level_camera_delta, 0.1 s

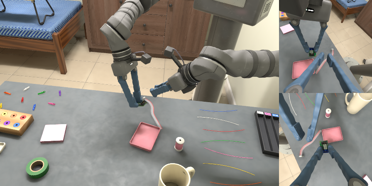R 3 530 603, 27 93 -26, -42 -13 -90, 19. L 77 495 624, -51 74 44, 66 1 75, 11. Camera 629, 2 63 78, 100 -3 0

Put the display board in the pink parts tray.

R500500500500500500481 L491531545501494508521
